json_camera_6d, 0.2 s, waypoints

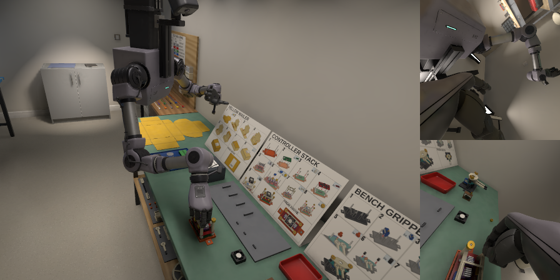R -20 284 861, -6 90 44, 18 44 -88, 0, tips 19 43 122, 21 50 122, 5 59 124, -12 43 56, -28 40 51. L 44 -213 1296, 51 24 -82, 80 22 56, 96, tips 15 12 123, 26 -105 124, 5 -106 125, -16 -106 122, -40 -102 103. Base. Camera 727, 7 -89 -44
{"right": {"position": [-0.020, 0.284, 0.861], "rotation": [0.982, -0.030, 0.187, 0.181, 0.439, -0.880], "gripper": 0.000, "thumb": [0.019, 0.043, 0.122], "index": [0.021, 0.050, 0.122], "middle": [0.005, 0.059, 0.124], "ring": [-0.012, 0.043, 0.056], "little": [-0.028, 0.040, 0.051]}, "left": {"position": [0.044, -0.213, 1.296], "rotation": [-0.320, 0.944, 0.080, 0.797, 0.223, 0.561], "gripper": 0.096, "thumb": [0.015, 0.012, 0.123], "index": [0.026, -0.105, 0.124], "middle": [0.005, -0.106, 0.125], "ring": [-0.016, -0.106, 0.122], "little": [-0.040, -0.102, 0.103]}, "base": [0.000, 0.000, 0.000]}

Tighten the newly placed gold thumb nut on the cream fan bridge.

{"right": {"position": [-0.025, 0.286, 0.861], "rotation": [0.981, -0.016, 0.194, 0.181, 0.444, -0.877], "gripper": 0.000, "thumb": [0.019, 0.042, 0.122], "index": [0.021, 0.051, 0.122], "middle": [0.005, 0.061, 0.124], "ring": [-0.012, 0.043, 0.056], "little": [-0.028, 0.040, 0.051]}, "left": {"position": [0.042, -0.213, 1.296], "rotation": [-0.321, 0.944, 0.080, 0.797, 0.224, 0.561], "gripper": 0.096, "thumb": [0.015, 0.012, 0.123], "index": [0.026, -0.105, 0.124], "middle": [0.005, -0.106, 0.125], "ring": [-0.016, -0.106, 0.122], "little": [-0.040, -0.102, 0.103]}, "base": [0.000, 0.000, 0.000]}
